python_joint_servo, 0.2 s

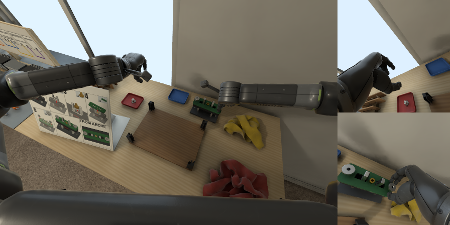R joints 87 46 -111 112 42 -81 112, 471 -241 99, -1 -1 -100, 82 -57 0, 27, tips 15 26 124, 24 67 126, 7 69 126, -9 41 58, -22 39 53. L joints 82 50 -86 121 30 -65 71, 515 130 253, 36 -6 -93, -91 21 -36, 26, tips 15 -18 125, 15 -75 126, 6 -43 74, -10 -40 66, -21 -39 60. Torso joints 345. Base. Head 2 55. Camera 69 2 625, 56 2 -83, 4 -100 0
right.servo_j([1.524, 0.804, -1.935, 1.948, 0.741, -1.422, 1.959])
right.gripper.move(0.027)
right.move_thumb(0.015, 0.026, 0.124)
right.move_index(0.024, 0.067, 0.126)
right.move_middle(0.007, 0.069, 0.126)
right.move_ring(-0.009, 0.041, 0.058)
right.move_little(-0.022, 0.039, 0.053)
left.servo_j([1.438, 0.866, -1.497, 2.120, 0.531, -1.136, 1.238])
left.gripper.move(0.026)
left.move_thumb(0.015, -0.018, 0.125)
left.move_index(0.015, -0.075, 0.126)
left.move_middle(0.006, -0.043, 0.074)
left.move_ring(-0.010, -0.040, 0.066)
left.move_little(-0.021, -0.039, 0.060)
torso.move(0.345)
base.move(0.000, 0.000, 0.000)
head.move(0.036, 0.961)

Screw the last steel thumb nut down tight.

right.servo_j([1.583, 0.950, -2.012, 1.994, 0.673, -1.036, 1.531])
right.gripper.move(0.026)
right.move_thumb(0.015, 0.027, 0.124)
right.move_index(0.024, 0.065, 0.126)
right.move_middle(0.007, 0.066, 0.126)
right.move_ring(-0.010, 0.040, 0.063)
right.move_little(-0.021, 0.039, 0.057)
left.servo_j([1.440, 0.865, -1.497, 2.120, 0.534, -1.138, 1.237])
left.move_middle(0.006, -0.043, 0.073)
left.move_ring(-0.010, -0.040, 0.065)
torso.move(0.343)
